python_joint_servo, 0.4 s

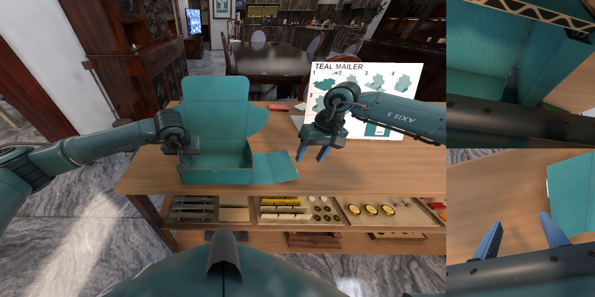R joints 93 57 -92 101 -88 91 -137, 462 -288 867, -1 0 -100, 0 100 0, 60. L joints 73 38 -77 111 -124 89 -109, 494 126 839, 41 0 -91, -1 100 0, 9. Torso joints 288. Base. Head 0 42. Camera 111 0 1223, 75 0 -67, 0 -100 0
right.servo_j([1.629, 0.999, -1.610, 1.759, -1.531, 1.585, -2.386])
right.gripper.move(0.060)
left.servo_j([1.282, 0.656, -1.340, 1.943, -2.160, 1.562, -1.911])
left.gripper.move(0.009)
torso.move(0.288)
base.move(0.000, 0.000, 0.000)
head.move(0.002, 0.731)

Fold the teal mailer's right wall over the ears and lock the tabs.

right.servo_j([1.574, 0.986, -1.606, 1.761, -1.531, 1.514, -2.373])
left.servo_j([1.266, 0.656, -1.352, 1.934, -2.181, 1.539, -1.912])
left.gripper.move(0.006)
